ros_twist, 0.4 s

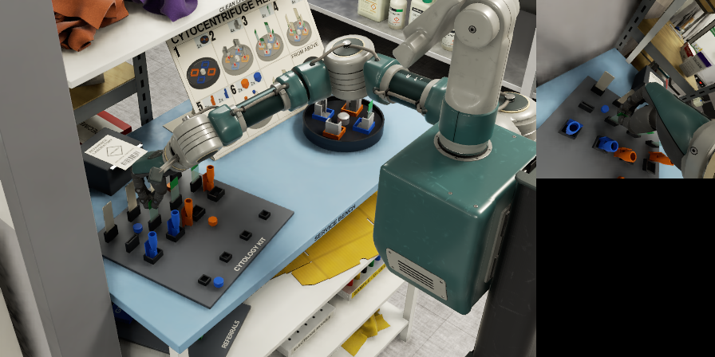R 625 131 79, 5 2 -100, 98 19 5, 0, tips 15 40 124, 24 52 126, 7 53 125, -10 40 63, -21 40 56. Base. Camera -343 834 1113, 52 -56 -64, -74 -68 0

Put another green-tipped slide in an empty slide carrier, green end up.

twist: {linear: {x: -0.005, y: -0.022, z: 0.093}, angular: {x: 0.02, y: 0.02, z: -0.09}}
gripper: {position: 0.000}
thumb: {thumb_x: 0.000, thumb_y: 0.000, thumb_z: 0.000}
index: {index_x: 0.000, index_y: 0.000, index_z: 0.000}
middle: {middle_x: 0.000, middle_y: 0.000, middle_z: 0.000}
ring: {ring_x: 0.000, ring_y: 0.002, ring_z: -0.009}
little: {little_x: -0.001, little_y: 0.000, little_z: -0.006}
cmd_vel: {linear: {x: 0.000, y: 0.000}, angular: {z: 0.000}}
